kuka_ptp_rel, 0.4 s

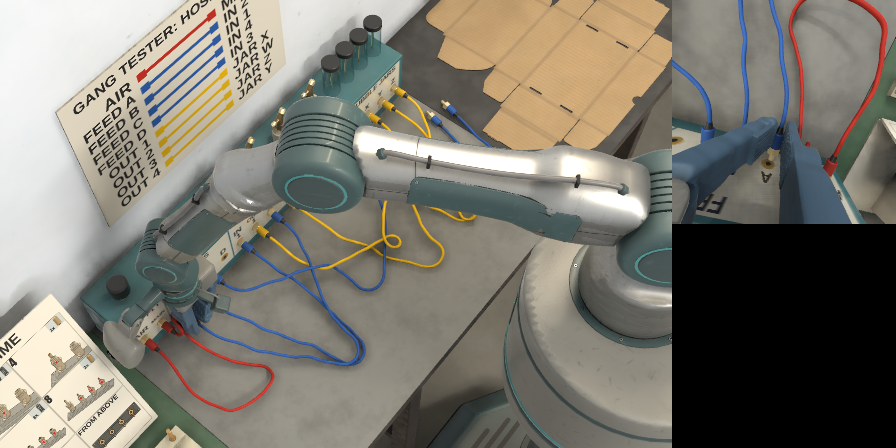R joints -31 77 69 0 33 31, 586 336 52, 0 0 -100, 0 100 0, 10. Torso joints 414. Camera -46 660 1502, 34 -37 -87, -77 -64 -3

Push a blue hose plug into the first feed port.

PTP_REL {A1 0.23, A2 0.26, A3 -0.75, A4 -0.16, A5 0.61, A6 0.21}
GRIP(0.2)
